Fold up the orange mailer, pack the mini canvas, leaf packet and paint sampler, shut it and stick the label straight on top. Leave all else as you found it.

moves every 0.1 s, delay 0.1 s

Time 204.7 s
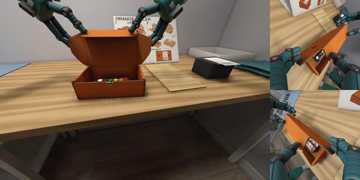C532 R506507346432573505557550565082t500449646i512546647m488549647e596455287 L453505344567573515567450445077t500548645i512454647m488454647e383482269 E500532

Ri500499500m500499500 Li500501500
R501500500499503499500t500510500i500491500m500492500 L500501499499497501500i500509500m500509500
R501500498498508496500t500512500i500488500m500488500 L500501497497492503500i500512500m500511500
R501500496497512495500i500488500m500494500 L500502496496488505500i500512500m500511500
R500501496496513495500t500495500i500488500m500503500 L501501496496487505500i500512500m500498499
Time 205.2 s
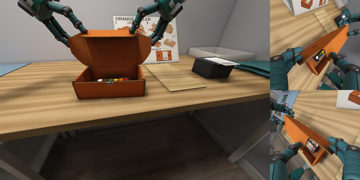C532 R507507345434575507562549561068t500457646i512540647m488544647e596453286 L453506343565574517571450450072t500549645i512460647m488459647e382481268 E500532

R500501496494513495500t500504499i500497499m500495499 L501500496494487504500i500512500
R499501495492513496500t500517497i500491498m500485498 L501500496492486503500t500486499i500506498m500510498
R498501494491513497500t500531493i500484496m500475496e493483500 L502501495490485503500t500474497i500511496m500522496
R498500494491514497500t500529492i500483495m500475495 L503500495489485502500t500467494i500515495m500529495
R497500495491512500500t500527491i500480494m500471493 L503499495490487499500t500475495m500524495
